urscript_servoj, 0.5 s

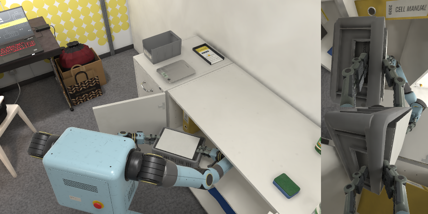R joints 34 32 36 95 -82 -31, 545 -380 578, 38 81 -45, 2 47 88, 30. L joints 35 -12 36 82 -59 -29, 576 -97 579, 32 -93 -18, -2 -20 98, 30. Torso joints 274. Camera -480 -465 1987, 67 22 -71, 26 -96 -4
servoj([0.5916, 0.5519, 0.6217, 1.6617, -1.4339, -0.5458]) # right
rq_move(182) # right
servoj([0.6148, -0.2040, 0.6245, 1.4316, -1.0261, -0.5091]) # left
rq_move(181) # left
set_torso([0.274])

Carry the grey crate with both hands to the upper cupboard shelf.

servoj([0.6098, 0.5481, 0.5842, 1.6529, -1.4397, -0.5630]) # right
rq_move(254) # right
servoj([0.6155, -0.2026, 0.6188, 1.4339, -1.0220, -0.5253]) # left
rq_move(148) # left
